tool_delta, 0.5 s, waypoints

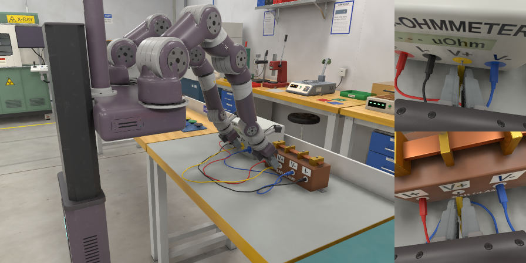R 308 474 1086, 54 79 28, 46 0 -89, 11. L 190 474 1315, 48 77 42, 45 20 -87, 11. Base. Camera 526, 0 30 96, 100 0 0

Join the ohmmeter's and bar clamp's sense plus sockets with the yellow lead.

R519499508500504501489 L519499509501505499489 B499500500
